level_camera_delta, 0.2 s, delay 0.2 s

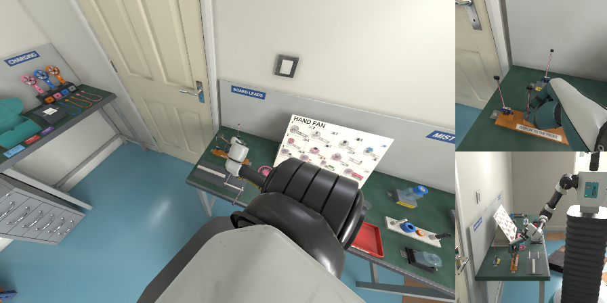R -9 670 545, -47 84 25, 46 0 89, 0, tips 15 39 125, 17 53 126, 6 44 75, -10 40 66, -21 39 59. Base. Head -48 52. Camera 1540, 0 79 61, 100 0 0

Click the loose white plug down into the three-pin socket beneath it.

R500500499t501504498i501494499m500500496r500500497l501500497
